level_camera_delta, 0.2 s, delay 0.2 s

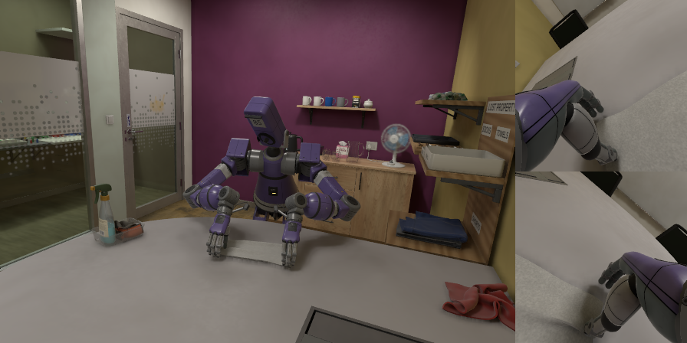R -122 589 1143, -2 100 -5, -28 -5 -96, 67, tips 15 5 125, 21 87 126, 4 87 126, -13 87 122. L 137 589 1099, -1 100 -5, 18 5 98, 64, tips 15 -7 125, 21 -87 125, 4 -86 125, -13 -87 121. Base. Camera 617, 1 22 97, 100 -4 0

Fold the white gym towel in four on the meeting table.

R499476501500500500498t500503500i500500500m500500500r500500500 L502475501500500500501t500500500i500500500m500500500r500500500 B500500500
